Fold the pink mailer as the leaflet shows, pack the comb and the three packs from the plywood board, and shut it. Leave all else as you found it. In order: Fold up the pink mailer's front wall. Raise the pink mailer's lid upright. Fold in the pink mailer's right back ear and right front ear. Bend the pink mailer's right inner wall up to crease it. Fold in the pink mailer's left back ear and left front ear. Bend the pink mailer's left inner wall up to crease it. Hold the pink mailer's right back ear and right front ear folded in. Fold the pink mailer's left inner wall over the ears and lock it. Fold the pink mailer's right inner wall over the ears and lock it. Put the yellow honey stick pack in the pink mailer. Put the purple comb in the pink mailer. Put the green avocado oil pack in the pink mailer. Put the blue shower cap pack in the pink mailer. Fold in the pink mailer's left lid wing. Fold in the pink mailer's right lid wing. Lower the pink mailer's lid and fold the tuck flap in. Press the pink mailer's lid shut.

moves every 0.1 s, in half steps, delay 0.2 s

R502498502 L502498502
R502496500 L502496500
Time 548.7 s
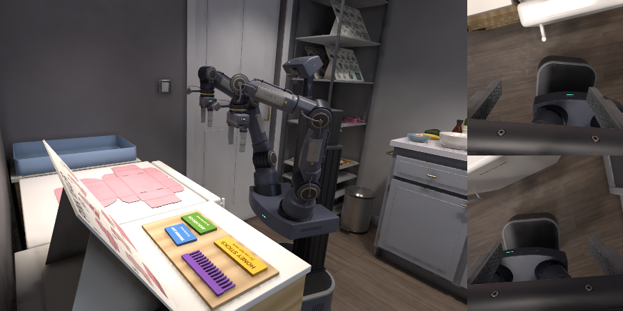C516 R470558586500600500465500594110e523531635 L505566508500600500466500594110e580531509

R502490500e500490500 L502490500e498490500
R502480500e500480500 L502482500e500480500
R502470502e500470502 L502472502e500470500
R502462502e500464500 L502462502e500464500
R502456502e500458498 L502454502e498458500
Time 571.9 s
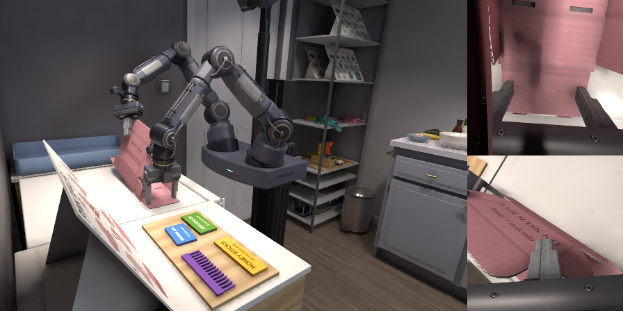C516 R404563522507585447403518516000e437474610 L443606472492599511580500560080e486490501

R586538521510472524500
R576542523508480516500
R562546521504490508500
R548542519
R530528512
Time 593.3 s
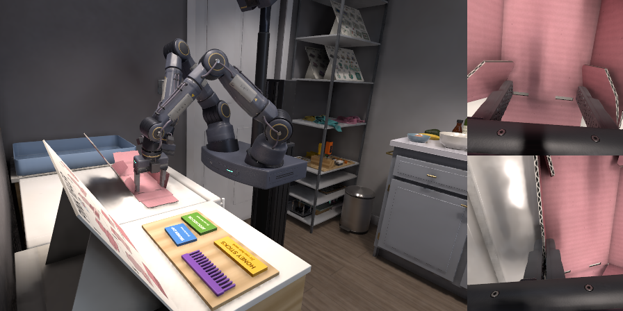C516 R422601527478596485422473444003e437478578 L427605494488598516580500560082e482492513

hold
hold
L506498496e498502502
L530496468e510494482
L557492437e523484456
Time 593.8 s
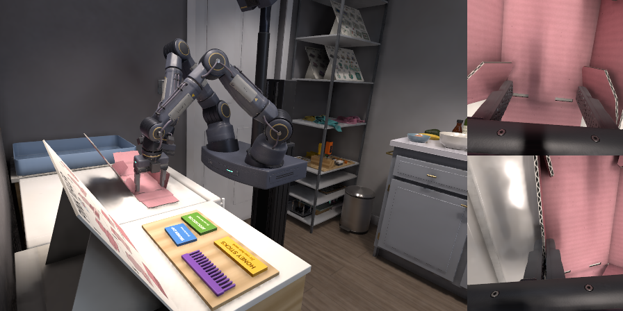C516 R423601527479596484422473443003e437478578 L427604494487598517580500560082e482492513

L567486421506500504500e537480433
L565482421512500508500e545480421
L563478421516500512500e555484411
R504502500500498498500 L561472423520500516500e561490407
R502494502490498492500 L559470425524500518500e563498413
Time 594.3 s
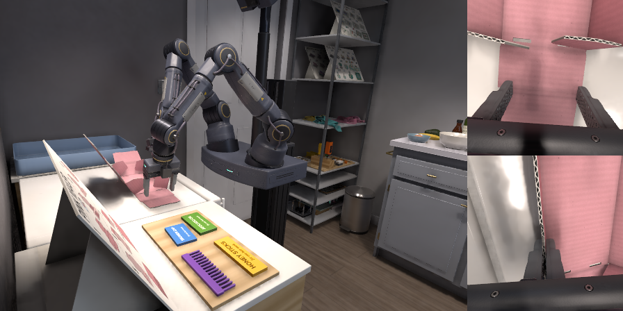C516 R423601527479596484422473443003e437478578 L441601476484596522580500560082e489488501

R500484506480500484500 L553470431522500518500e555504425
R496478510474500478500 L531478462514500512500
R494480510476500480500 L504488498
R494486508484500488500 L480490528
R500496502 L473486540
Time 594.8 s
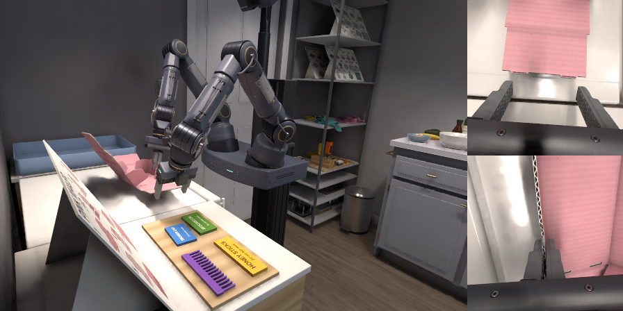C516 R422597528491595469420475446003e431478592 L453595461471588538580500560082e504486481

R504504498506500504500 L480486530
R506510496512500510500 L492488512
R508512494516500512500 L496492506
R508514494516500512500 L496496510
R506516496518498514500 L492496514496500498500
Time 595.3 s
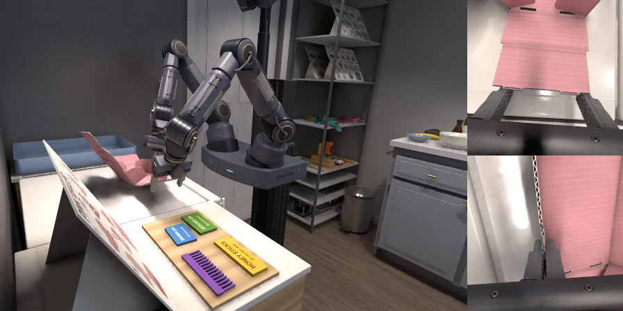C516 R423598527487596474420474445003e434477587 L448592467472588538580500560082e503484485

R504516498516498514500 L488494520494500494500
R502512498510500508500 L480476528492500492500
L475458536490500492500
L471454542488500492500
L469458546488500492500e487484562
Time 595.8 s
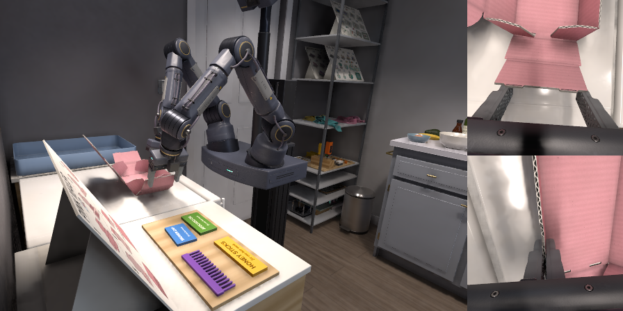C516 R423601527479596484422474443003e438478577 L444588472475591534580500560082e502482490

L469468544490500492500
L469476544490500492500
L469486542490500492500
L473492538492500494500
L482496524
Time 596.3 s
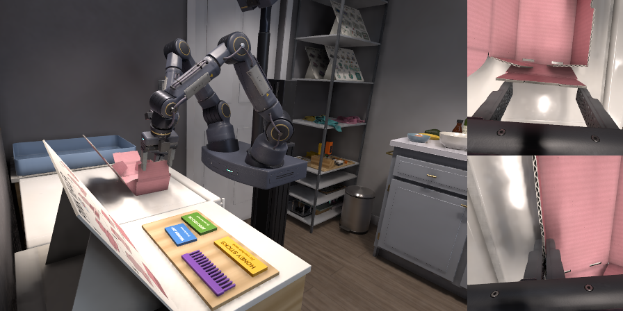C516 R423601527479596484422474443003e437478577 L435580485483596523580500560082e498478507

L496498510
L502498502500500500500
L502498500
hold
hold
hold
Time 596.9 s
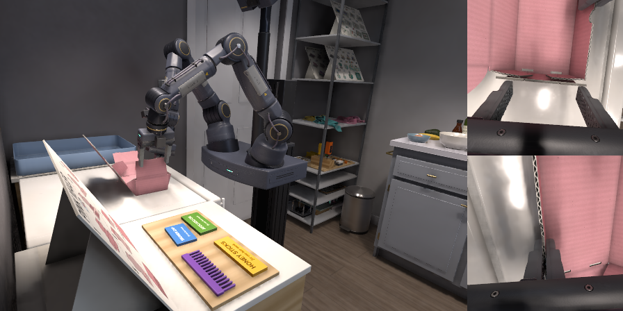C516 R423601527479596484422474443003e437478577 L433579488484597521580500560082e497478510

L504500498
L516506482502500502500
L527512466504500504500
L535514457506500504500e510502466
L535514455506500504500
L531522458504500504500
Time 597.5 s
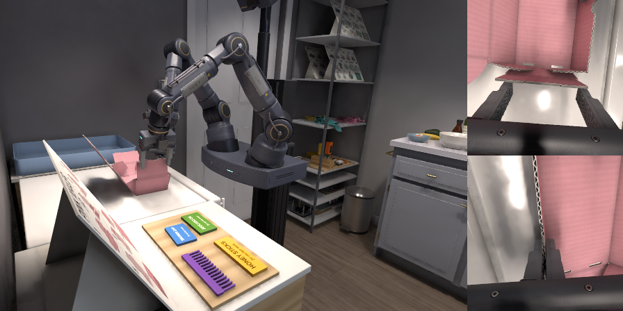C516 R423601527479596484422474443003e437478577 L436581484483596522580500560082e498478507

L531532460504500504500
L531536464504500504500
L531528464
L529488464
L524450470e526484500
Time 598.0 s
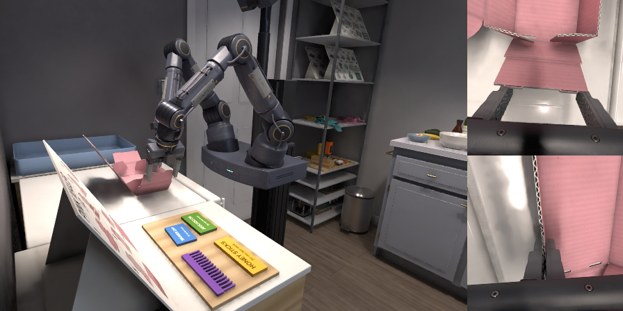C516 R423601527479596484422474443003e437478577 L445589472480594527580500560082e500481494

L516454482e518486506
L506482496502500500500e504496502
hold
L502500500500500500500
R502504502500498500540 L502500500498500500468
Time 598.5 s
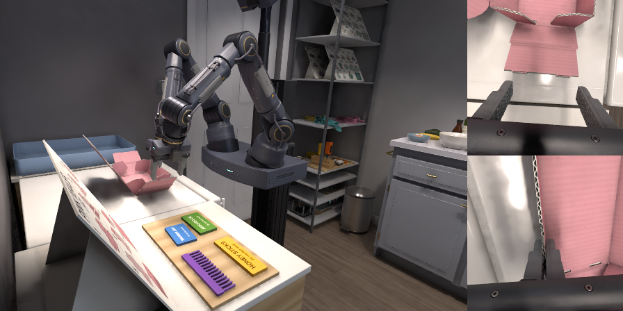C516 R423601527479596484422474443003e437478577 L449582466479594528580500560082e504479494

R502504502500498500540
R502504502500500500540 L500498502500500500500
R500504502500500500540
R500502500500498500540
R502498502500500500540
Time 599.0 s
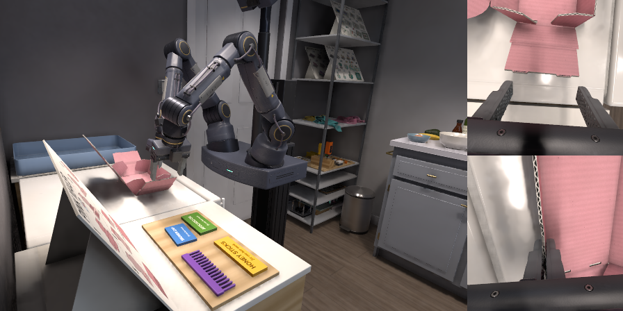C516 R423601527479596484422474443018e438478577 L449582466479594527580500560072e504479494

R502498502500500500532
hold
hold
hold
R504492502 L502500500500496500500
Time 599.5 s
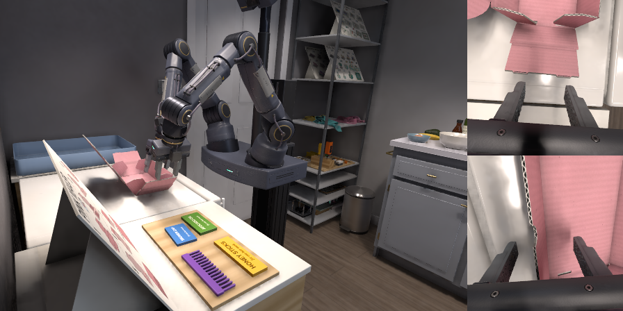C516 R423601527479596484423474442072e437478577 L449582466479594528580500560050e504478494

R512456508 L500502490504474500500
R514422516500502498500 L496504482508452500500
R492418520502502494500 L494506478510442500500
R460436521506500488500 L494506476512440500500
R430464519506498482500 L494506474512440498500e490506502
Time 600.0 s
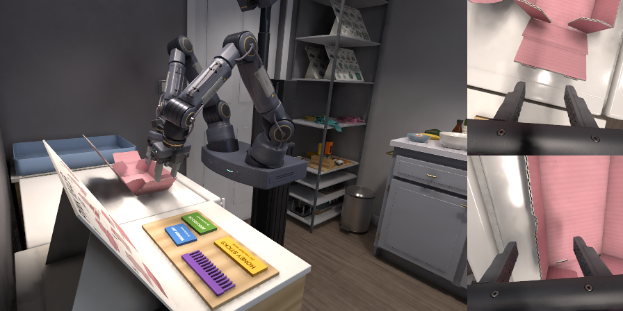C516 R424589529480597485422475443072e440473590 L448583463472593525559496580050e505479493

R412486517508498480500 L496506474510444498500e490504508
R402496517508500478500 L496502486506464500500
R408500513508500480500
R434520511504498486500
R466542506502498494500
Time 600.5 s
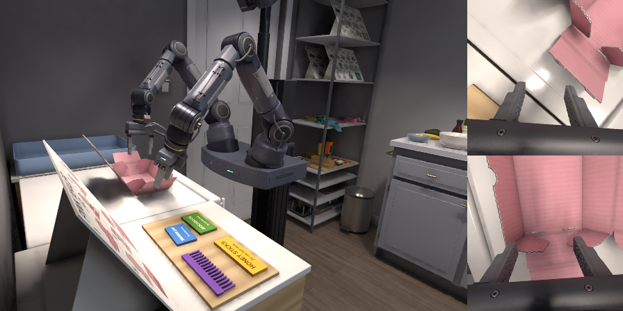C516 R403584533497600491419492442072e431478597 L447584458464591520525489596050e503480494

R488542500
R502528496
R506514496
hold
hold
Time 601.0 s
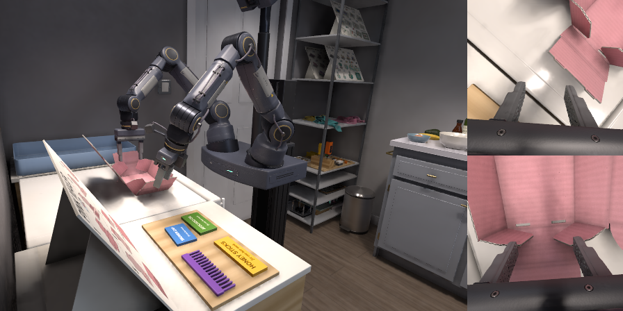C516 R396591534501600492420497441071e423485594 L447584458464591520526489596050e503479494

L502500500
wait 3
L502498500
hold
hold
R508514500500500498460 L500512502
R512518498500500498460 L500528502
R514524498500500498460 L500534502
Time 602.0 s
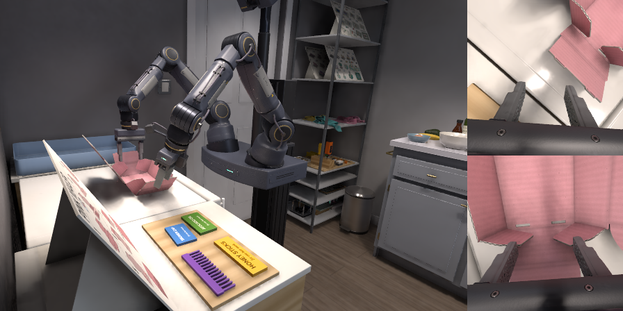C516 R396591533501600492420496441071e423485594 L447584458464591520526489596050e503479494

R514528498500500500460 L500532502
R514528496502500500467 L500532504
R512526496 L498530504
R506518498 L500516502
hold
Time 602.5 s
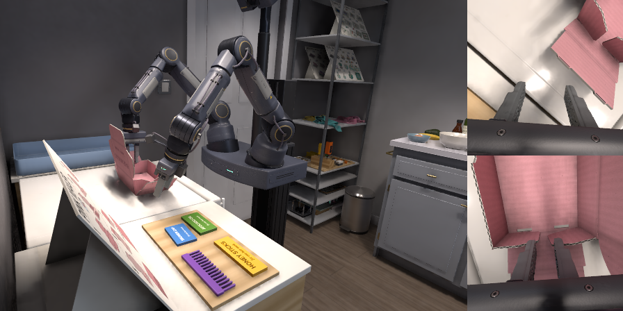C516 R398595532501600493419497441012e422486592 L446594458464591520526489596050e500484490

R504514500
L500500500
hold
hold
hold
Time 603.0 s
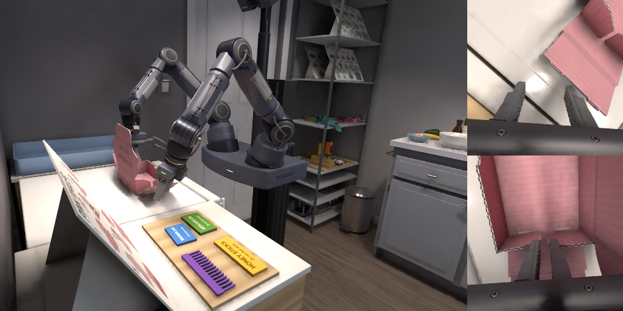C516 R398595532501600493419497441012e422486592 L446595458464591520526489596050e499484490

R504514502502500496500 L496504508
R504514502504500494500 L490506516500496500500
R504514502504500494500 L484486520500480504500e498486526
R504512502504498496500 L482462520500464508500
R504512502 L480452524502456510500
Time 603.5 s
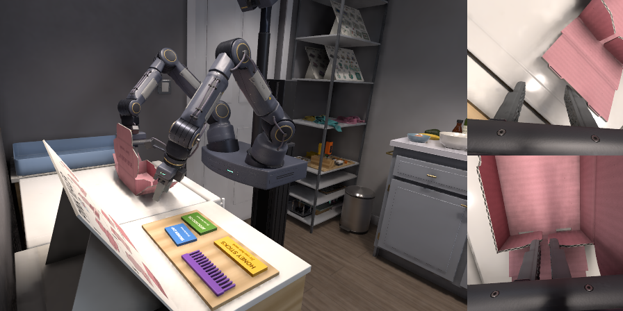C516 R399595532504600494419500441012e421487591 L444595461462591518520489597050e499483492

R504512502502500498500 L478454526502456510500
L474460530504456512500
L473468534506456514500
L471476538506456514500
L471484538506460516500
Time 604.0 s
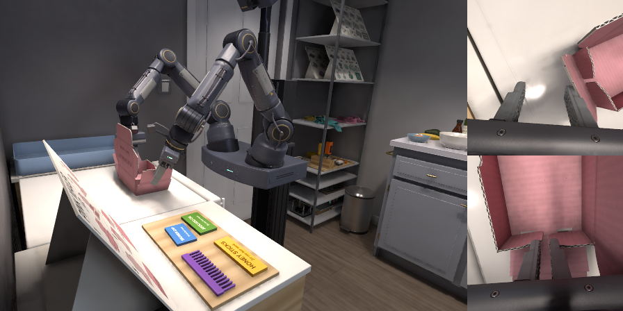C516 R399595532506600495419502441012e421488591 L439585467450587503484487598050e504476501

L473490534506466516500e512492506
L476494528506470514500e512496492
L478496528506474512500
L486500524506480510500e498502500
L488502516502484508500e475502546
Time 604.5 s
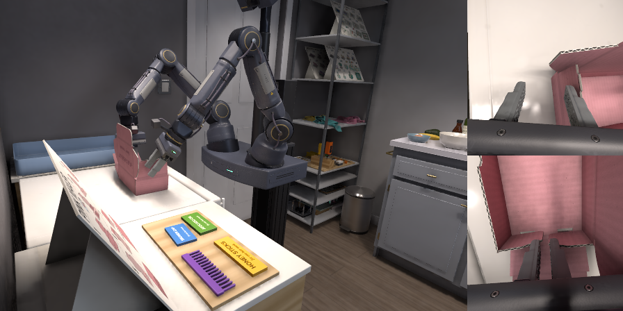C516 R399595532506600495419502441012e421488591 L431582476440579490455478587050e508473504

L486500512498484508500e459506577
L484498510496484510500
L478502518494488508500
L472510526490490502500
L472520530488494498500
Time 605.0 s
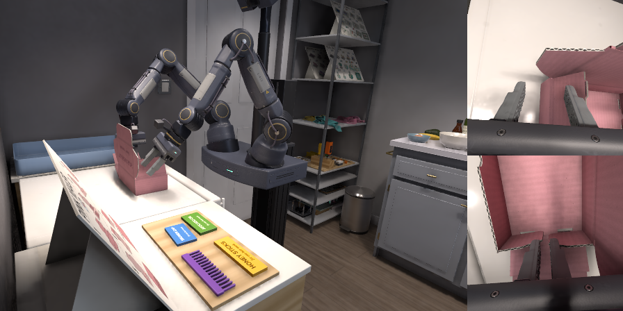C516 R399595532506600495419502441012e421488591 L427582480436575480445474579050e502474516

L476528528488498494500
L482534524490500492500
L488536516490500492500
L496538508488500490500
L502536502486502490500
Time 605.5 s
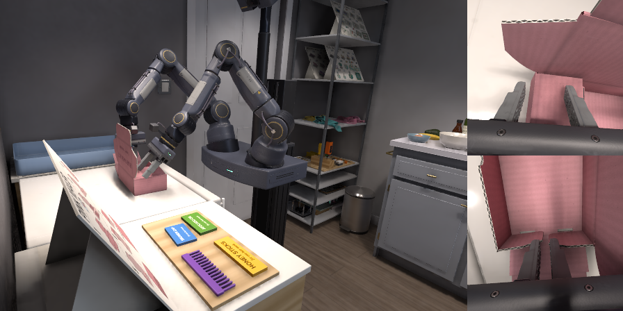C516 R399595532506600495419502441012e421488591 L421589487440575470441484579050e492482537

L506530494486500490500
L508526492488500490500
L510524488492500494500
L510522490496500496500
L508514494
